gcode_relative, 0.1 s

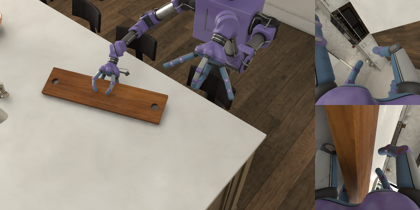R 690 -431 54, 82 23 -52, 55 -54 64, 93, tips 0 -61 178, 54 2 178, 1 51 178, -61 -8 177. L 826 237 614, 78 -1 -62, -62 -12 -78, 49, tips 0 34 179, 146 0 158, 0 -34 179, -146 0 158. Camera 1758 689 1664, -54 -37 -75, -56 83 0

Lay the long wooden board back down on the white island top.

T1 G91 G1 X-1.7 Y-0.2 Z-1.2 A-0.2 B1.1 C-0.3 S104.2
T1 M100 (ring) -1.2 2.4 -0.7
T2 G91 G1 X0.0 Y0.0 Z0.0 A0.0 B0.0 C0.0 S49.3
